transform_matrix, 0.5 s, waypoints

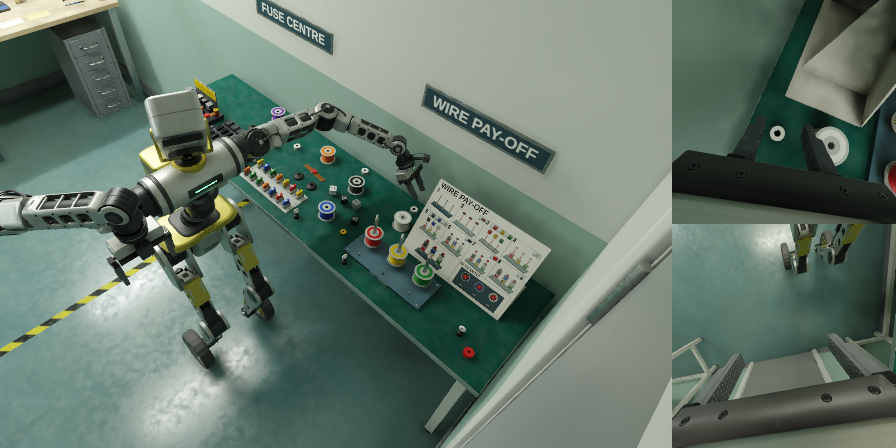R 296 -274 437, 0 0 -100, 0 100 0, 110. L 431 692 112, 57 10 -82, 17 -98 0, 48. Base. Camera 1003 -407 1315, -43 48 -77, 71 71 4
right matrix: -1.000 0.002 0.001 0.296 0.002 1.000 0.000 -0.274 -0.001 0.000 -1.000 0.437; gripper: 0.110
left matrix: 0.806 0.174 0.566 0.431 0.143 -0.985 0.099 0.692 0.575 0.002 -0.818 0.112; gripper: 0.048
base: 0.000 0.000 0.000

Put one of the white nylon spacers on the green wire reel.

left matrix: 0.807 0.166 0.566 0.430 0.136 -0.986 0.095 0.692 0.574 0.001 -0.819 0.020
